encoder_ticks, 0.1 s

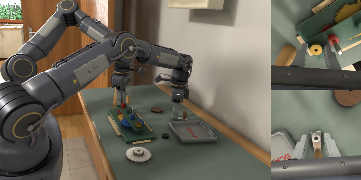R joints -26 76 -27 36 7 76 50, 650 -12 922, 0 1 -100, 57 82 1, 34. L joints 16 42 43 103 -53 65 -167, 453 122 953, 0 0 -100, -65 -76 0, 34. Torso joints 544. Base. Camera 106 -772 1330, 40 86 -32, 91 -40 5
1753,2911,1745,2458,2130,2912,2617,34,2233,2529,2542,3219,1444,2789,144,34,544,0,0,2048

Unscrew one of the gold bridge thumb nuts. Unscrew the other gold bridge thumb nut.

1730,2871,1727,2508,2141,2909,2718,34,2233,2528,2542,3219,1444,2789,144,34,544,0,0,2048
